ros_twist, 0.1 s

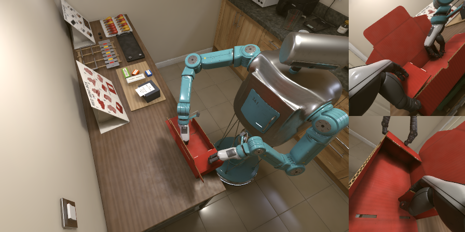R 507 -114 896, 1 1 -100, 51 86 1, 0, tips 17 40 123, 20 53 124, 5 51 124. L 431 85 968, 21 -16 -96, -94 23 -24, 68, tips 15 -4 124, 21 -89 125, 3 -86 123. Base. Camera 790 285 1897, -26 -49 -83, -88 48 -1

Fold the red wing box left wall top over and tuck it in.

right_twist: {linear: {x: 0.000, y: 0.000, z: 0.000}, angular: {x: 0.00, y: 0.00, z: 0.00}}
right_gripper: {position: 0.000}
right_thumb: {thumb_x: 0.000, thumb_y: 0.000, thumb_z: 0.000}
right_index: {index_x: 0.000, index_y: 0.000, index_z: 0.000}
right_middle: {middle_x: 0.000, middle_y: 0.000, middle_z: 0.000}
left_twist: {linear: {x: 0.003, y: 0.001, z: 0.007}, angular: {x: 0.05, y: 0.11, z: -0.11}}
left_gripper: {position: 0.068}
left_thumb: {thumb_x: 0.000, thumb_y: 0.000, thumb_z: 0.000}
left_index: {index_x: 0.000, index_y: 0.000, index_z: 0.000}
left_middle: {middle_x: 0.000, middle_y: 0.000, middle_z: 0.000}
cmd_vel: {linear: {x: 0.000, y: 0.000}, angular: {z: 0.00}}
